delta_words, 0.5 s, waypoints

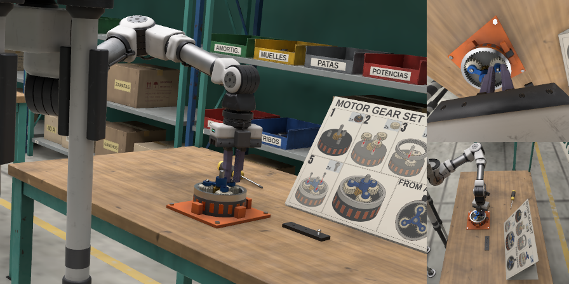R 76 382 1584, 0 100 -1, 92 1 39, 14. Base. Camera 464, 2 19 98, 100 -9 0

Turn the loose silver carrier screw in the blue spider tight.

R right 0 cw 40 tipright 1 close 14 B500500500
